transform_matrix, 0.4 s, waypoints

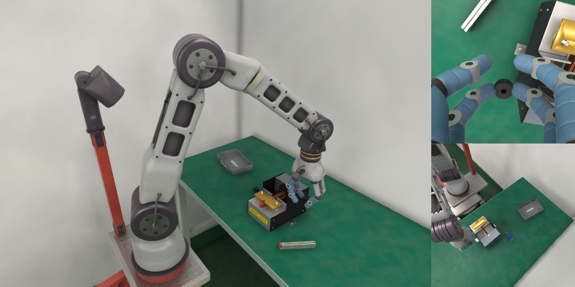R 747 -166 130, 0 -1 -100, -24 97 0, 23, tips 18 -19 146, 18 20 147, -18 17 147, -18 -17 147. Base. Camera 119 -625 715, 48 74 -46, 83 -56 -3
matrix: -0.971 -0.240 -0.005 0.747 -0.240 0.971 -0.005 -0.166 0.006 -0.004 -1.000 0.130; gripper: 0.023; thumb: 0.018 -0.019 0.146; index: 0.018 0.020 0.147; middle: -0.018 0.017 0.147; ring: -0.018 -0.017 0.147
base: 0.000 0.000 0.000

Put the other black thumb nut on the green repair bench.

matrix: -0.999 -0.043 -0.013 0.775 -0.043 0.999 -0.015 -0.195 0.014 -0.014 -1.000 0.057; middle: -0.018 0.000 0.140; ring: -0.018 0.001 0.141
